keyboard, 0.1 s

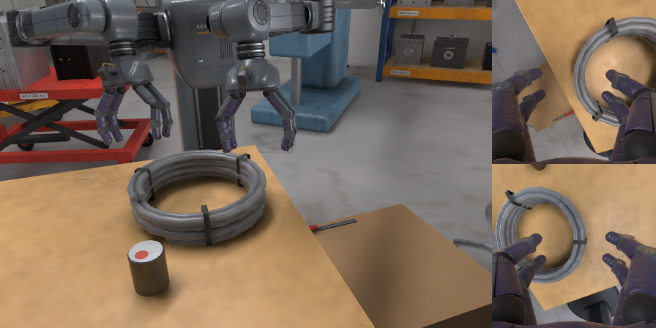R -273 378 909, 9 95 -30, -96 16 24, 109, tips 22 -64 176, 22 64 176, -22 64 176, -22 -64 176. L 10 377 831, 4 96 -27, -96 11 24, 109, tips 22 64 176, 22 -64 176, -22 -64 176, -22 64 176. Camera 1276, -2 46 89, 100 4 0

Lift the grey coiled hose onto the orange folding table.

R> a1 r12 L> a1 r12
